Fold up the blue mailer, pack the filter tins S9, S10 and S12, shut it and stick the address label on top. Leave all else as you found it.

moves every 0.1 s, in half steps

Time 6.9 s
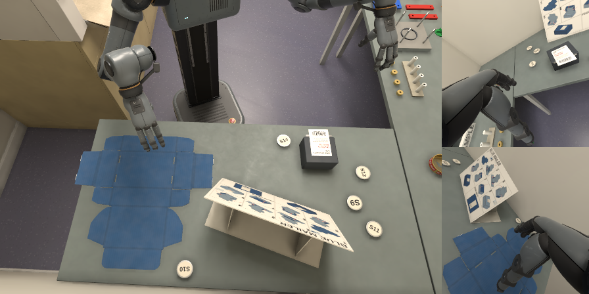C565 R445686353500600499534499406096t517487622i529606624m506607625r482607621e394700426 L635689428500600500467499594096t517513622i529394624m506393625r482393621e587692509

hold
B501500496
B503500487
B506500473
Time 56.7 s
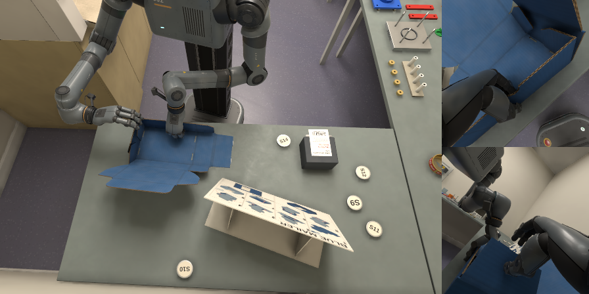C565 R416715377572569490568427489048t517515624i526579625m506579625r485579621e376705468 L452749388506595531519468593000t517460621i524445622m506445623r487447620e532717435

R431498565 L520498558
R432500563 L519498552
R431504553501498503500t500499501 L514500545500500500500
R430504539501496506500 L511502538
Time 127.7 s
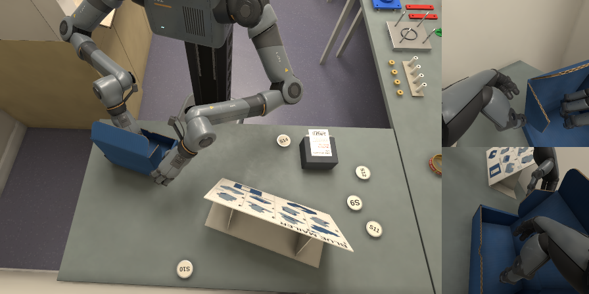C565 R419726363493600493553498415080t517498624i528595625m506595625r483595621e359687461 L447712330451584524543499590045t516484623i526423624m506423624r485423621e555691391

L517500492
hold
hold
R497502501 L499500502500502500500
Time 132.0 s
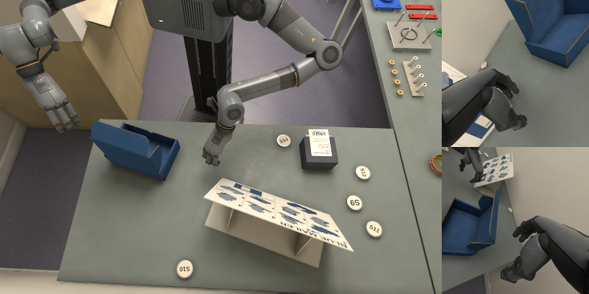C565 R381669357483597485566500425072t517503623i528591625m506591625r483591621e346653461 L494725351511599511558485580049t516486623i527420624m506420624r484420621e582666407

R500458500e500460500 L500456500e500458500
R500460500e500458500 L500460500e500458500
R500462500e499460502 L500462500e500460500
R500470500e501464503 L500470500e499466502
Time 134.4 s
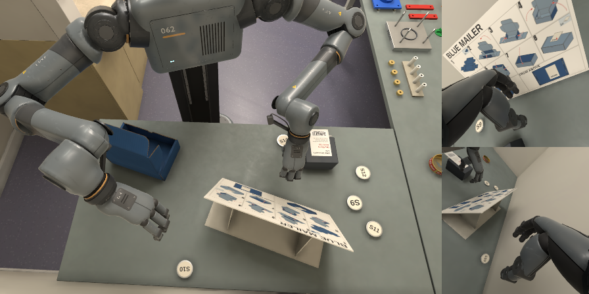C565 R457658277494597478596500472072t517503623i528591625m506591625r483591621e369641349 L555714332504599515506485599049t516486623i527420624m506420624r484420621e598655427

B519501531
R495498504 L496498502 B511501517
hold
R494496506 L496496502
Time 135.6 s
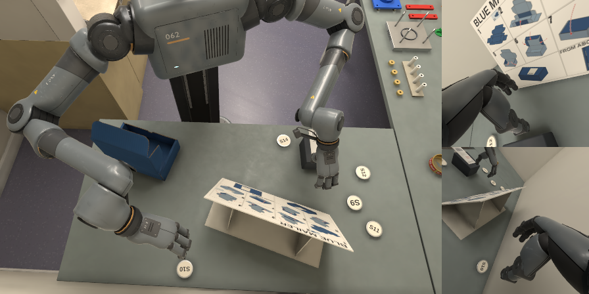C565 R464680268497598479598499483072t517503623i528591625m506591625r483591621e377649340 L583721326508599509482493598075t517498624i528407624m506408624r483407622e599655432

R502598478501492498500 L582526471493476496500
R502596478501492498500 L576524470492478497500t500502500
R502596478501492498500 L571524469491478499500
R502596478501492498500 L568524467493476500500
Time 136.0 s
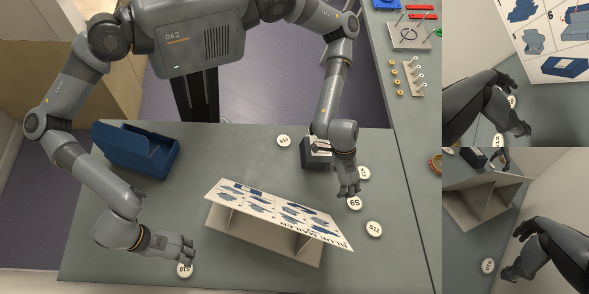C565 R464701263500598481599498489072t517503623i528591625m506591625r483591621e382657340 L600727319508600505465498594080t517502623i528405624m506405624r483406621e597660429

R502596478503490499500 L566524466494476501500
R502594478502490501500 L566524464492476502500
R503594476500492500500 L567524462491474504500
R502596478501492498500 L565526461491472506500e487520454
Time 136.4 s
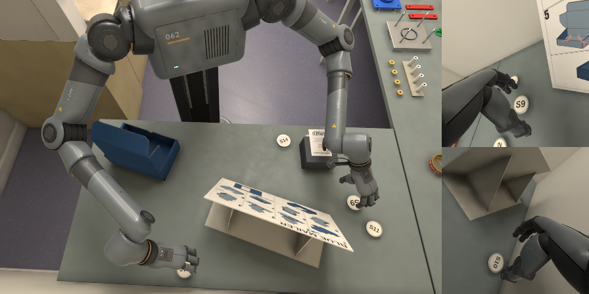C565 R465723257501598482600498496072t517503623i528591625m506591625r483591621e390664337 L615732311504600501448501585080t517502623i528405624m506405624r483406621e594666421

R503588481501492498500 L558524461491474506500
R501552487 L535514475495484504500
R499518497
L499498502
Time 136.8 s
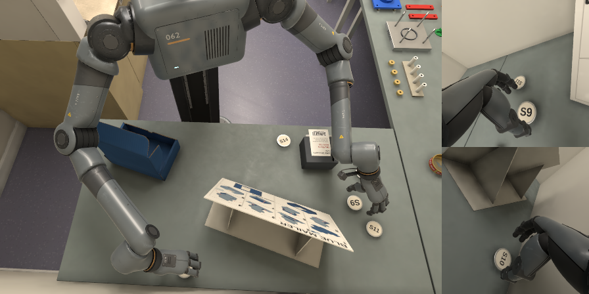C565 R465733255502598483600498499072t517503623i528591625m506591625r483591621e397667336 L621735306501600499440502580080t517502623i528405624m506405624r483406621e592668414

hold
hold
hold
R499500497
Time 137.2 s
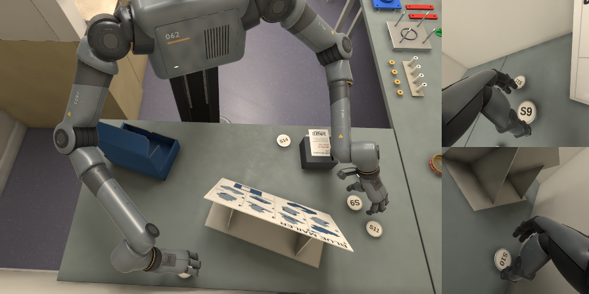C565 R465733255502598483600498499072t517503623i528591625m506591625r483591621e397667336 L621735306501600498440502580080t517502623i528405624m506405624r483406621e592668414

R499498497 L501500498
hold
hold
hold
R500526488t500501500i500499500r500499500 L505526503498500499500t500495500i499505500m500505500r500504500
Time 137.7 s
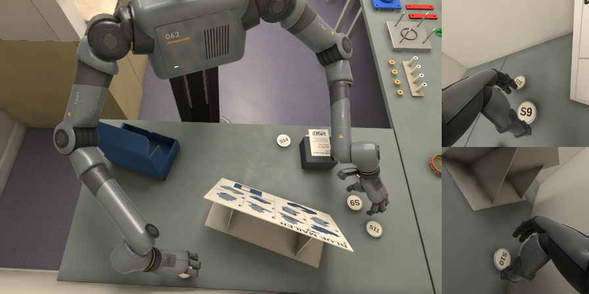C565 R465732255502598483600498499072t517503623i528591625m506591625r483591621e397667336 L621735306501600498440502580080t517502623i528405624m506405624r483406621e592668414

R502550478 L508548505t500495501i500504501m500502501
R503556481 L505554503t500498500i500503500m500502500r500500499
R502550489 L503544499t500498500i500502500m500501500r500501500
R498544499500500500500 L500538500t500493500i500505500m500503500r500501500
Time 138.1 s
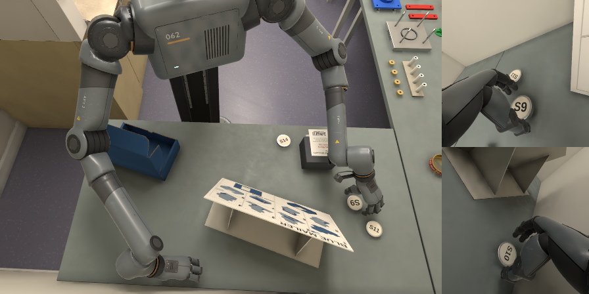C565 R466743251502598483600497499070t517503623i528590624m506591625r483591621e405669333 L622746307501600498440503580072t517498624i528410625m506408625r483408621e588672412

R499536502 L500530500t499500500i500501500m500501500
R499520502 L500518500t500501500
R500506500
Li500499500
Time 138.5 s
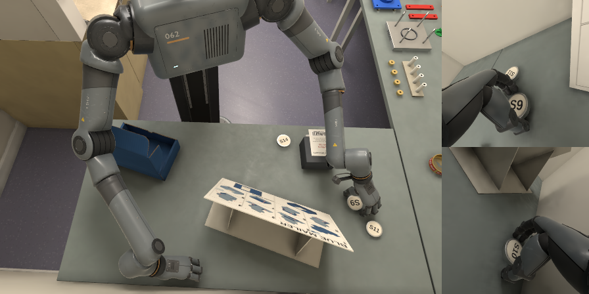C565 R465748251502598483600497499070t517504623i528590624m506591625r483591621e408670333 L622749307501600498440503580069t517495624i527411625m506410625r484409621e587674410

Rt500504500i500496500m500497500r500497500 Lt500499500i500503500m500503500r500502500
Rt500510500i499491500m500492500r501492500 Lt500493500i499509500m500508500r501508500
Rt500513500i499487500m500488500r501488500 Lt500489500i499512500m500512500r501511500
Rt500513500i499487500m500488500r501488500 L499506502i499512500m500512500r501511500
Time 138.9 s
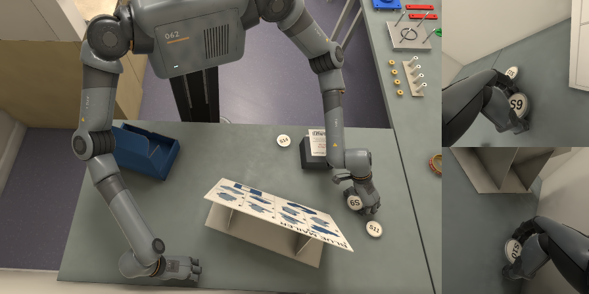C565 R465748251502598482600497499056t516510623i527582625m506583625r484583621e408670333 L622749307501600498440502580059t516494624i527419625m506417625r484417621e587674410

Rt500501500i500499500m500499500r501494500 Lt500489500i500505500m500507500r501510500
Rt501505500i500499500m500501500r500497500 Lt501489500i500505500m500505500r500505500
Rt501511499i500497499m500499499 Lt501498500i500501500m500500499r500506500
Rt501513499i500494500m500497499 Lt501493499i500504499m500502499
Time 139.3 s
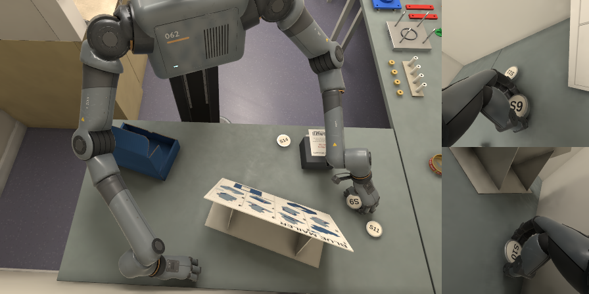C565 R465748251502598482600497499051t516513623i527580624m506581625r485576621e408670333 L622749307501600498440502580051t516491624i526424625m506423625r485426621e587674410

Lt501488499i500506499m500503499
Rt501513498i499491499m500495499r500497500 Lt501486499
Rm500494499 Lt501485499i499508499m500505499r500502500
Rt502513499 Lt501485499
Lr500502500
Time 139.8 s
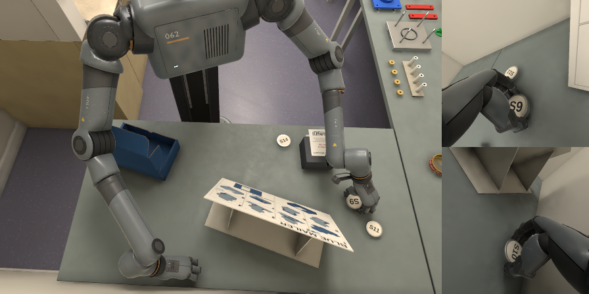C565 R465748251503598483600497499049t516514623i526579624m506580624r485573621e408670333 L622749307501600498440502580049t516491623i526426624m506424624r485430621e587674410

hold
hold
R501476503 L502476501
R500446507 L499444502
R499424509 L491422506499504497500
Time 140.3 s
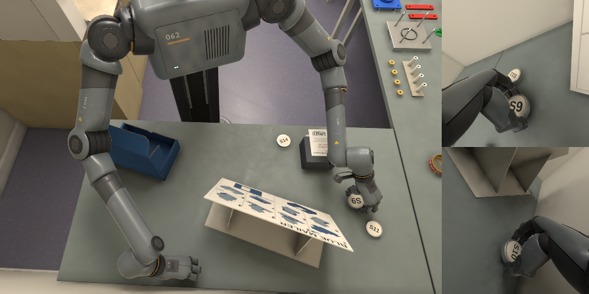C565 R466743252502598483600497499049t516514624i526579624m506580624r485573621e404669334 L622744307501600498440503580049t516490623i526425625m506424624r485431621e589672413

R498418515 L475422517502510497500e531464536
R499408516e450472504 L449434529505520496500
R499406516500502500500 L427452541510528495500
R498404518500504500500 L413464547510532495500
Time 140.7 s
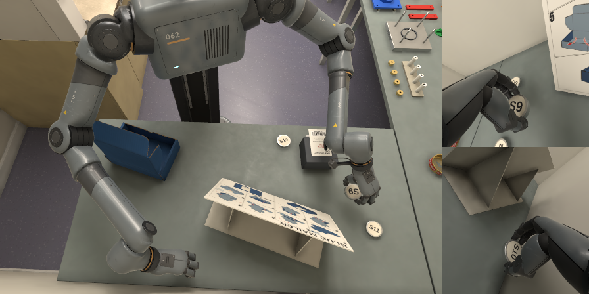C565 R465723255502598482600498498049t516514624i526579624m506580624r485573621e393664335 L612729313505600501451502587049t516490623i526425625m506424624r485431621e595664423

R498402518500504500500 L406470547510534495500
R499402521500504500500 L403476548511532498500
R498402522500506500500 L405478546510532499500
R497404524499508502500 L406476540511530502500
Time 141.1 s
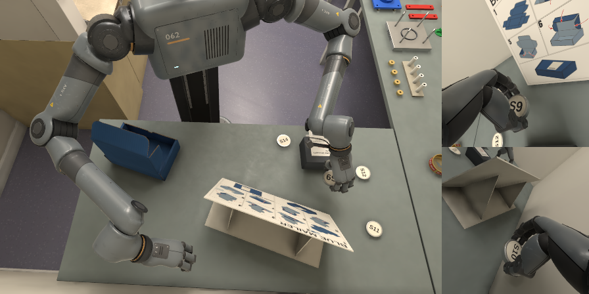C565 R465701260501598481600498494049t516514624i526579624m506580624r485573621e385657337 L591723323509599506474497597049t516490623i526425625m506424624r485431621e597658431

R497404524499508502500 L408472534510526504500
R497404524498508499500 L408472529508524505500e509478501
R497404527497510501500 L408474525509522508500
R495406530499512502500 L409476520511520509500
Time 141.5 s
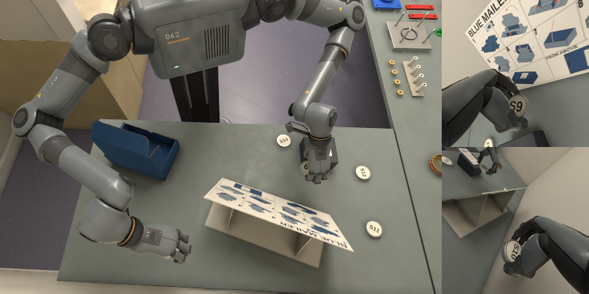C565 R464680266499598479599498487049t516514624i526579624m506580624r485573621e379649338 L571717330508599511493490599049t516490623i526425625m506424624r485431621e599654432

R495406530499512502500 L416480518510518511500
R496406533499514502500 L447488509
R497414531497514501500 L482496503
R497448519
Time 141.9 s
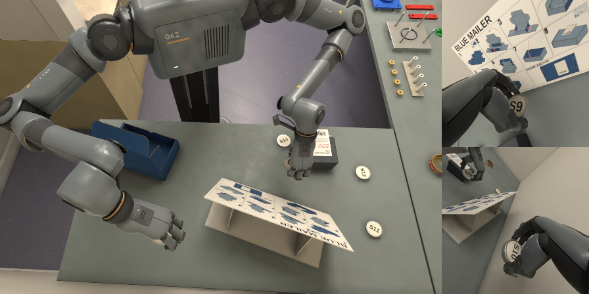C565 R463660273496597478597499477049t516514624i526579624m506580624r485573621e375641339 L559714332504599514501486599049t516490623i526425625m506424624r485431621e599655430

R500482507499502502500
hold
R499502497
hold
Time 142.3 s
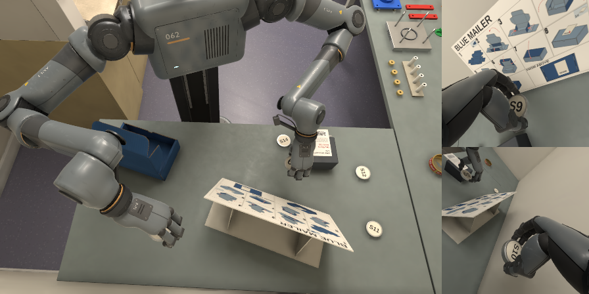C565 R463658273495597477597500476049t516514624i526579624m506580624r485573621e374640339 L559714332504599515501485599049t516490623i526425625m506424624r485431621e599655430

hold
R501500503 L501498503
R500500504
L499500502
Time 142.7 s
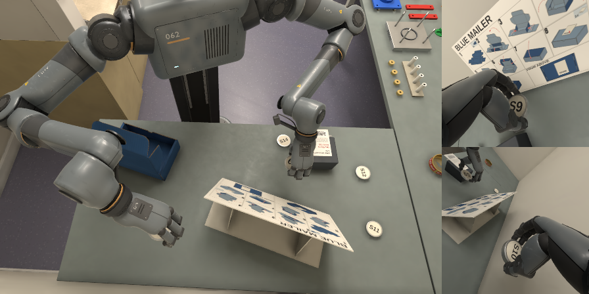C565 R463658274495597477597500476049t516514624i526579624m506580624r485573621e374640339 L559714332504599514501485599049t516490623i526425625m506424624r485431621e599655430

hold
hold
hold
B498500497
B492500487
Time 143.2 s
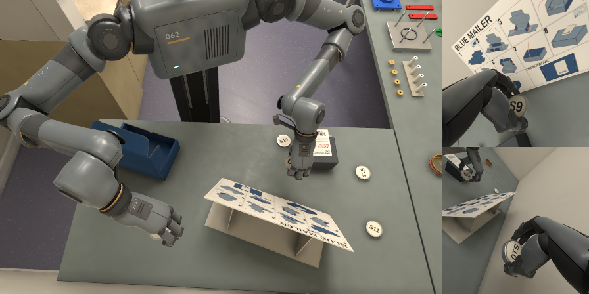C565 R462658274495597477597500476049t516514624i526579624m506580624r485573621e374640340 L559714333504599515501485599049t516490623i526425625m506424624r485431621e599655430

B483500473
R494496506 L496496502500502500500 B474501458
B467502446
R493496507 B461502437
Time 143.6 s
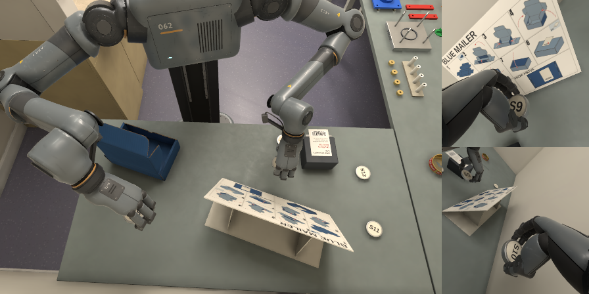C565 R447658284492597478594500467049t516514624i526579624m506580624r485573621e363640362 L548714333505599515511485598049t516490623i526425625m506424624r485431621e597655425

L498498503 B457503433
Lt502485499m500505500 B455503429
L502500501 B454503428
B455503431
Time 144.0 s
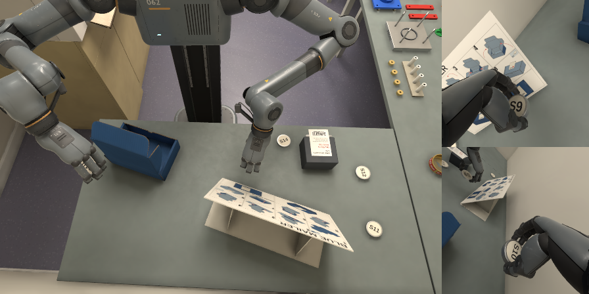C565 R410658316488597480584500445049t516514624i526579624m506580624r485573621e349640407 L520714340508599513535485593049t516490623i526425625m506424625r485431621e591655418

B458503434
B462502441
B468502452
Rt501514498m500496500 B476501464
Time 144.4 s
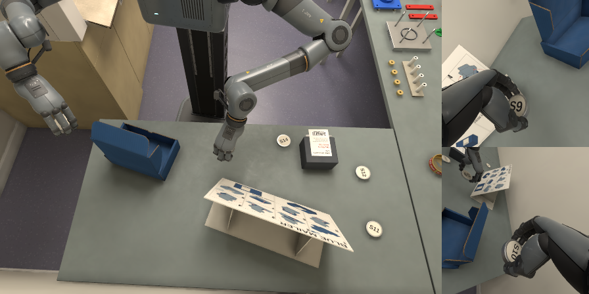C565 R388657348484597483572499431049t516514624i526579624m506580624r485573621e345640448 L501714350511599511551485585049t516490623i526425625m506424625r485431621e585655413

B484501476
R503502492 L503502495 B493501490
hold
hold
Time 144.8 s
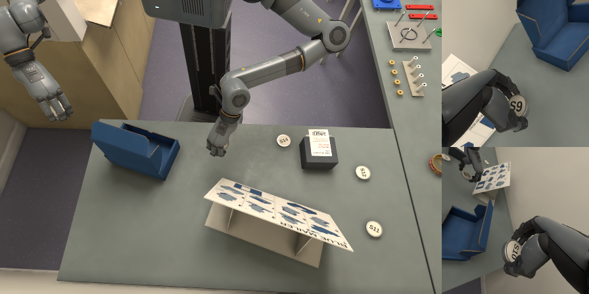C565 R385657355484597483569499428049t516515624i526579624m506581625r485573621e345640457 L497714353511599510555485582049t516490623i526425625m506424625r485431621e584655413

L501502498
hold
hold
hold
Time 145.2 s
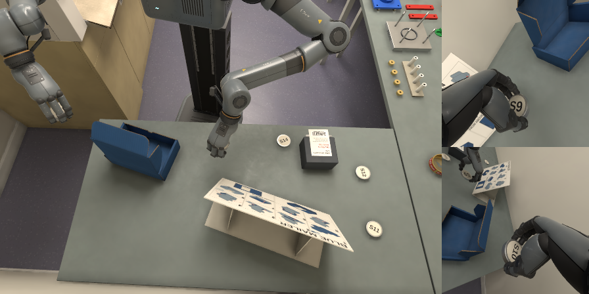C565 R385657355483597484569500428049t516515624i526579624m506581625r485573621e345640457 L498714353511599510555485582049t516490623i526425625m506424625r485431621e584655413

hold
hold
hold
L459518498486490510500 B500500500
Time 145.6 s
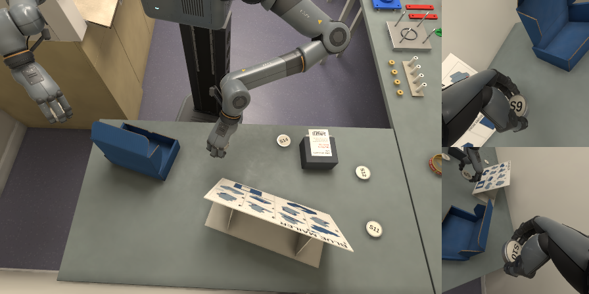C565 R385658354483597484569500428049t516515624i526579624m506581625r485573621e345640457 L497714352511599510555485582049t516490623i526425625m506424625r485431621e584655413

L418536498473480521500
L400536508473480521500
L396530519479486515500
L394522530486492510500
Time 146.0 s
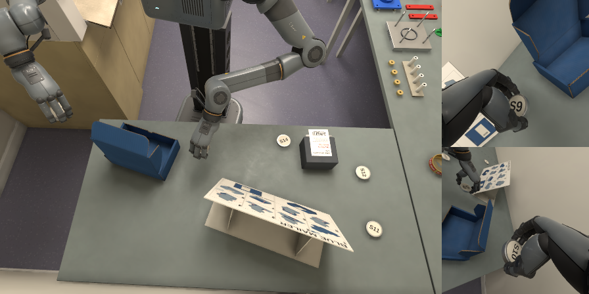C565 R385657355483597484569500428049t516515624i526579624m506581625r485573621e345640457 L477722353498600493544507590049t516490623i526425625m506424625r485431621e570675418

L396514541494496506500e423558498
L401508548e424546492
L406506552e425542495
L414504543e428534494
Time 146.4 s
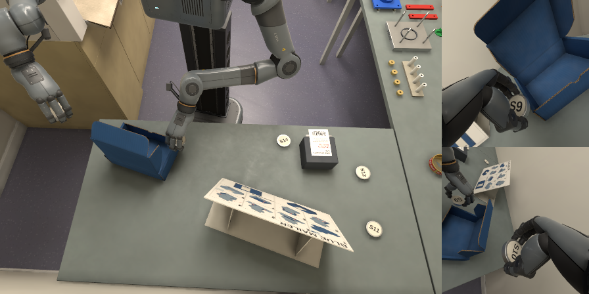C565 R385658355483597484569500428049t516515624i526579624m506581625r485573621e345640457 L455724363496599491542510590049t516490623i526425625m506424625r485431621e553687417

L420502532e430526491
L427502522e431520489
L428502516502498501500e431514489
L428500509503496499500
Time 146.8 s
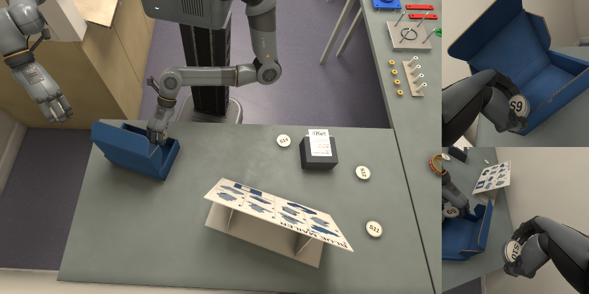C565 R385657355483597484569500428049t516515624i526579624m506581625r485573621e345640457 L438725368496600491541510591049t516490623i526425625m506424625r485431621e538692415

Rt503513498 L429500504
L428502502503498499500
L428502497504496498500
L430500491504494498500
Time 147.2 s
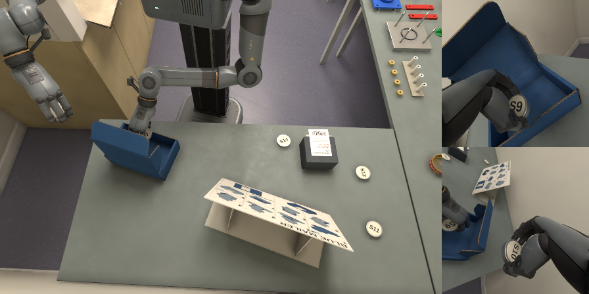C565 R385657355483597484569500428049t517514623i526579624m506580625r485573621e345640457 L422725368498600494539507592049t516490623i526425625m506424625r485431621e521692413

L429498488504494500500e425486481
L430500484504494500500
L435500483503496499500e432474476
L460498489503496499500e459480479
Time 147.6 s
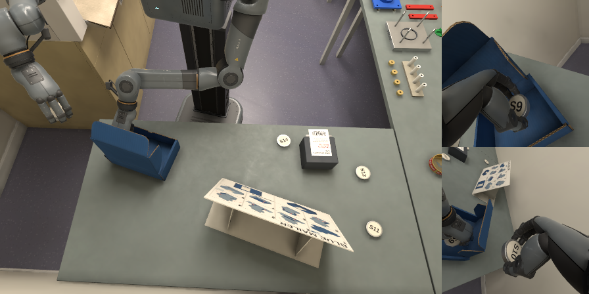C565 R385657355483597484569500428049t517514623i526579624m506580625r485573621e345640457 L407725365499600497535503594049t516490623i526425625m506424625r485431621e504688408

hold
hold
hold
Rt500513498 Lt501485499m500506498
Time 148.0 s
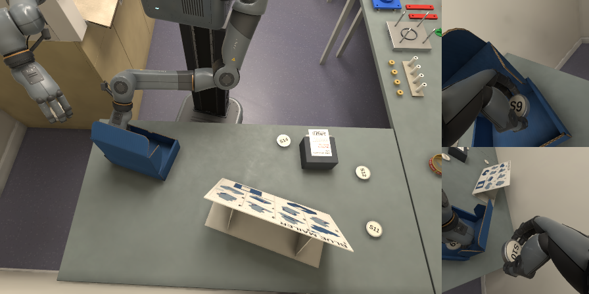C565 R385657355483597484569500428049t517514623i526579624m506580625r485573621e345640457 L405725365499600498534503594049t516490623i526425625m506424625r485431621e503687407

hold
L499502497
hold
hold
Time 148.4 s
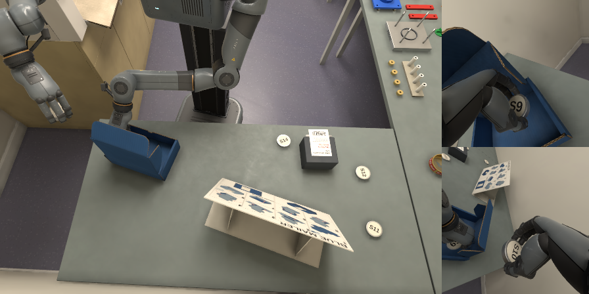C565 R385658355483597484569500428049t516514623i526579624m506580625r485573621e345640457 L405725364499600498534503594049t516490624i526425625m506424625r485431621e503687407

hold
L502526501
L503556502
L502566501
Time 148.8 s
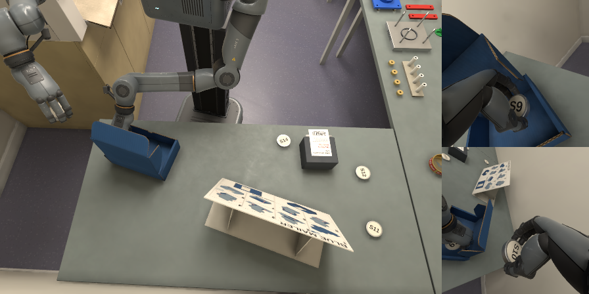C565 R385657355483597484569500428049t516514623i526579624m506580625r485573621e345640457 L406731365499600498534503594049t516490624i526425625m506424625r485431621e503688408

L500564500
L502560501
L502554501e499494490
L500542500e499488478
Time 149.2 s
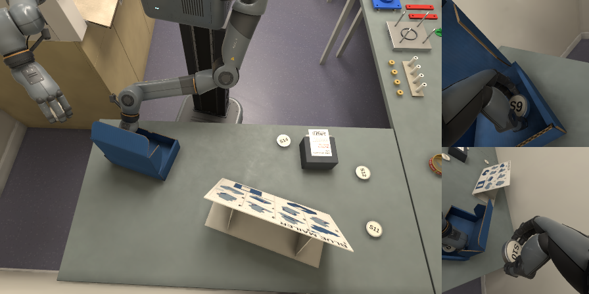C565 R385657355483597484569500428049t516514623i526579624m506580625r485573621e345640457 L406745365499600498534503594049t516490624i526425625m506424625r485431621e503688409

L501530498t501489499i500506499m500504499e499492487
L500516500t500496500i500502500m500501500
L502504501t500501500i500499500m500499500
Rt503513498 Lt500501500i500499500m500499500r500498500
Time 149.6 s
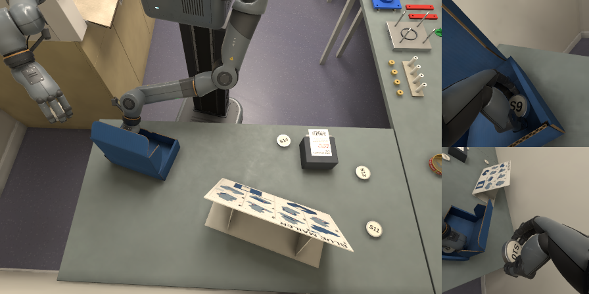C565 R385657355483597484569500428049t516514623i526579624m506580625r485573621e345640457 L406748365499600498534503594051t516491623i526424625m506423625r485431621e502686407

Lt500502500i500498500m500498500r500497500
Lt500503500i500498500m500498500r500496500
Lt501505500i501493500m500493500r499493500
Lt501507500i501491500m500492500r499488500
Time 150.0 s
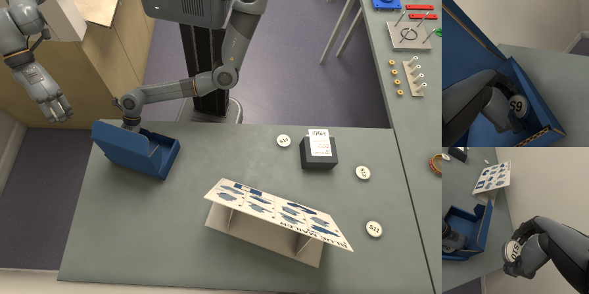C565 R385657355483597484569500428049t517514623i526579624m506580625r485573621e345640457 L406748365499600498534502594056t516493623i526421625m506419625r485426621e503686407

Li501492500r499488500
Lt501505500r499490500
Lt501503500
Rt500513499 L500500500
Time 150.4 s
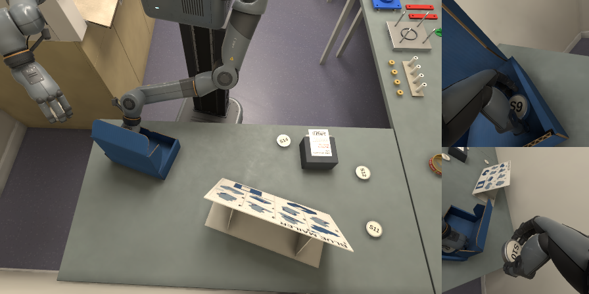C565 R385657355483597484569500428049t517514623i526579624m506580625r485573621e345640457 L406749365499600498534502594068t516498624i527413625m506413625r484413621e503686407

L500498500t501501500
hold
Lt500498500
Lt500496500
Lt500495500
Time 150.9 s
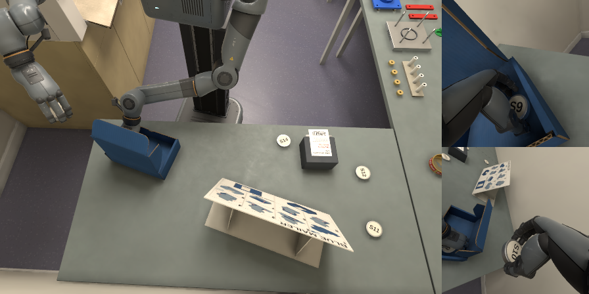C565 R385657355483597484569500428049t516514623i526579624m506580625r485573621e345640457 L406748365499600498534503594067t517497624i527413625m506413625r484413621e503687407

hold
hold
L501468503
L501436503
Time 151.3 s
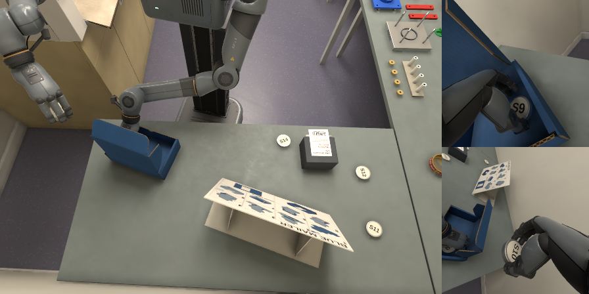C565 R385658355483597484569500428049t516514623i526579624m506580625r485573621e345640457 L406743365499600497534503594064t517494624i527413625m506413625r484413621e503687407

L506422502499502497500
L517422503499500497500
L544440509500488500500e534510498
L576464515501476498500
